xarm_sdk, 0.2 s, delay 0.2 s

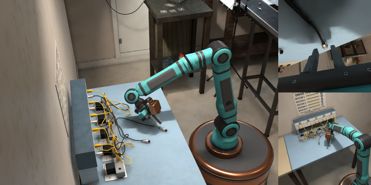R 589 82 37, -50 57 -65, -75 -66 0, 31. Base. Camera 1072 1379 1283, -22 -77 -59, -95 31 -4
arm.set_servo_cartesian([589.3, 82.0, 36.7, -179.8, 49.3, -48.3])
arm.set_gripper_position(243)
base.move(0.0, 0.0, 0.0)

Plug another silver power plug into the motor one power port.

arm.set_servo_cartesian([574.7, 99.6, 17.5, -179.8, 49.4, -48.1])
